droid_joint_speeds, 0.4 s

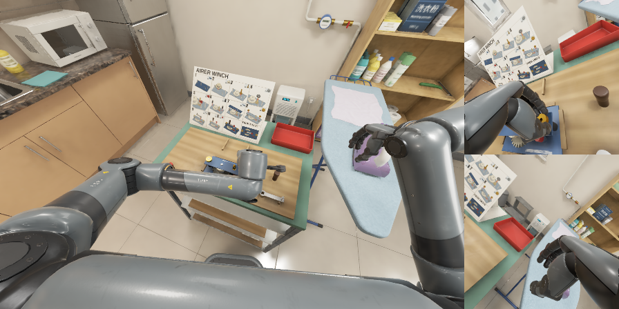R joints -1 42 14 138 36 -99 30, 461 -367 233, 0 1 -100, 99 -17 0, 38, tips 17 19 124, 26 74 125, 6 74 125, -13 40 67. L joints 49 31 -77 118 16 -98 100, 465 -32 82, 0 0 -100, -99 -16 0, 17, tips 17 -27 124, 25 -58 125, 6 -63 125, -14 -42 56. Torso joints 727. Camera 125 5 615, 61 5 -79, 8 -100 0

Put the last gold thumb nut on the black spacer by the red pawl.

[0.00, 0.00, 0.00, 0.00, 0.00, 0.00, 0.00, 0.60, 0.000, 0.000, 0.000, 0.000, 0.000, 0.000, 0.000, 0.000, 0.000, 0.000, 0.000, 0.000, -0.02, 0.00, -0.02, -0.02, -0.03, 0.03, 0.01, 0.98, -0.002, -0.006, -0.003, 0.000, 0.000, 0.000, 0.000, 0.003, -0.002, 0.000, 0.000, 0.000, 0.000]
